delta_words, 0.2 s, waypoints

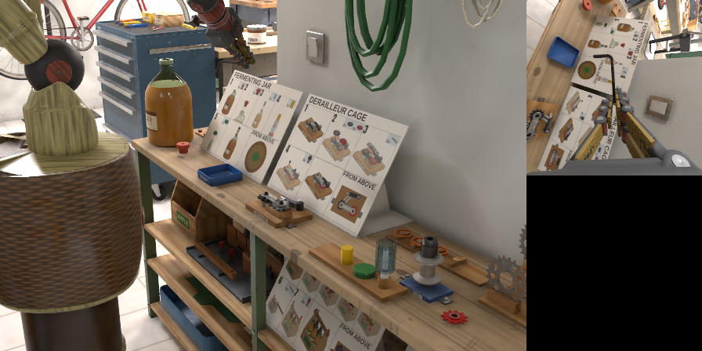R -54 326 1787, 33 69 64, 32 -72 61, 4. Base. Camera 708, 0 35 94, 100 1 0

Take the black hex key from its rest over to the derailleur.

R left 1 close 4 B516444500
